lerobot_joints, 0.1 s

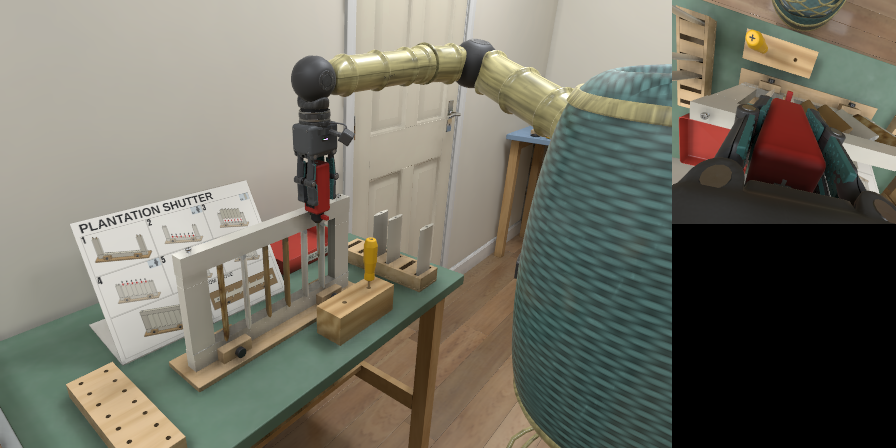R joints 110 42 81 116 105 88 -97, 637 -97 306, -1 -2 -100, 19 98 -2, 42. Torso joints 629. Base. Camera 113 673 623, 48 -78 -39, -85 -53 0
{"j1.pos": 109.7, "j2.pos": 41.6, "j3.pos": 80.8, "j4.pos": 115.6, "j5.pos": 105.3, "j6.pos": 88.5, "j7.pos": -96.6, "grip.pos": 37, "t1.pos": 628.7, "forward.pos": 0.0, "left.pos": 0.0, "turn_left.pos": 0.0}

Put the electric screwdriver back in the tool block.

{"j1.pos": 110.4, "j2.pos": 42.0, "j3.pos": 80.9, "j4.pos": 119.0, "j5.pos": 105.8, "j6.pos": 87.9, "j7.pos": -93.7, "grip.pos": 28, "t1.pos": 628.8, "forward.pos": 0.2, "left.pos": 0.0, "turn_left.pos": 0.0}
